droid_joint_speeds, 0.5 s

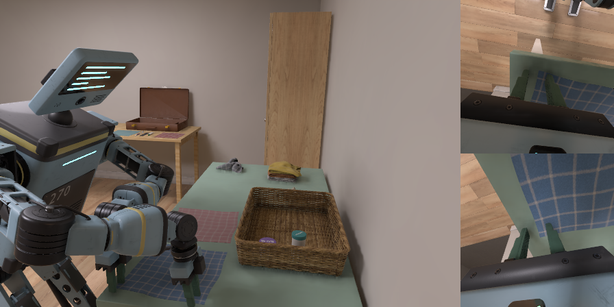R joints 109 32 -100 86 -103 71 -119, 583 -177 21, 17 -1 -99, 6 100 0, 33. L joints 95 -13 -90 83 70 -91 93, 351 -164 18, 0 -1 -100, 6 100 -1, 32. Torso joints 424. Base. Camera 816 -916 622, -18 95 -25, 98 19 1

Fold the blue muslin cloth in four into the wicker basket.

[-0.02, -0.01, -0.01, -0.03, -0.01, -0.02, -0.01, 0.70, -0.02, 0.00, -0.02, -0.02, -0.02, 0.02, -0.01, 0.71, 0.000, 0.000, 0.000, 0.000]
